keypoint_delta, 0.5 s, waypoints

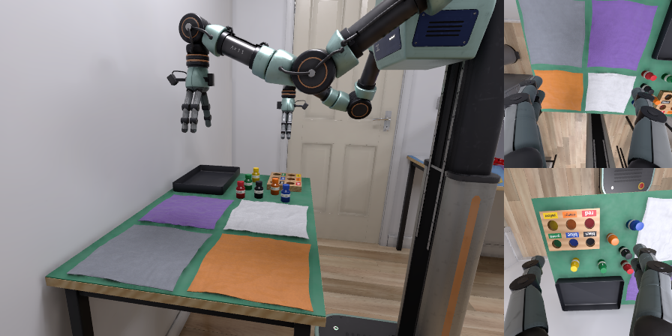R 151 141 1176, 0 100 0, -17 0 -99, 126, tips 0 -75 146, 12 74 147, -12 74 147. L -143 71 760, 0 100 0, 17 0 99, 126, tips 0 75 145, 12 -74 147, -12 -74 147. Base. Camera 386, 0 24 97, 100 -2 0

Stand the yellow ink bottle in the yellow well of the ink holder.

R481511513495499470505499530t500517500i500478500m500478500 L499500500500501500500501500 B499500500
